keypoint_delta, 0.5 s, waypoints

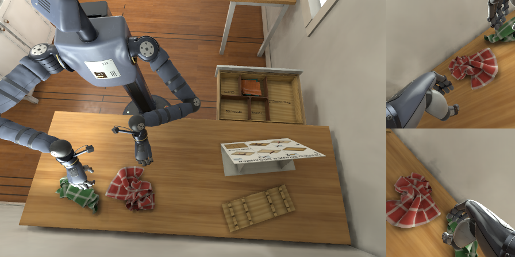R -487 906 39, 1 100 -2, 22 -2 -98, 36, tips 15 21 124, 21 72 125, 4 72 125, -13 73 122, -27 75 109. L -238 906 142, 0 100 -2, -4 2 100, 36, tips 15 -21 124, 21 -73 125, 4 -72 125, -12 -73 122, -28 -75 109. Base. Camera 1202, 1 95 30, 100 -1 0

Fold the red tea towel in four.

R500499502500500496498500505t500500500i500500500m500500500r500500500l500500500 L500499502500500495499500504t500500500i500500500m500500500r500500500l500500500 B536500500
